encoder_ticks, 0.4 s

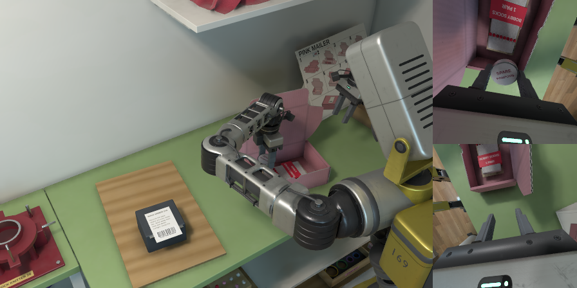R joints 92 43 -88 74 -74 84 -60, 539 -217 188, 0 31 -95, 100 0 0, 44. L joints 89 23 -93 81 -90 87 -33, 498 85 130, 0 0 -100, -100 4 0, 54. Torso joints 407. Base. Camera -439 636 1060, 72 -29 -63, -39 -92 -2
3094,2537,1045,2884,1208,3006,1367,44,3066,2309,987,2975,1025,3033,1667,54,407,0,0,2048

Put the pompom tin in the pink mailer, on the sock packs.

3094,2537,1045,2884,1209,3006,1367,44,3027,2125,977,2790,1007,3006,1670,44,407,0,0,2048
